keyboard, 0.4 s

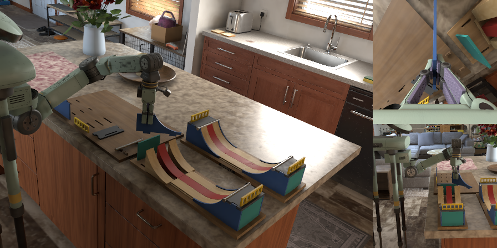R -87 713 1394, 0 100 1, 0 1 -100, 5. Base. Camera 837, 5 46 89, 99 -10 0

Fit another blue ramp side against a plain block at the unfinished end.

> d45 s25 e17 x5
